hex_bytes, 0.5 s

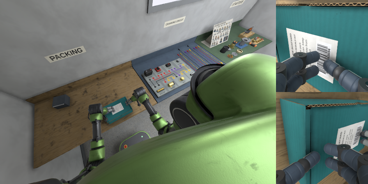R -96 821 345, -67 73 -17, -57 -64 -52, 6, tips 0 -11 145, 12 11 146, -12 11 147. L -242 824 274, 44 81 39, -75 57 -34, 5, tips 0 10 145, 12 -12 147, -12 -11 147. Base. Camera 920, 0 87 50, 100 0 0

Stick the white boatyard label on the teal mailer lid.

7828EA6028007E87EFC778008007F78008337F68008337FC7CA7945B08297CC81EDF58008017EE8007D57FA8007D07F9800800800
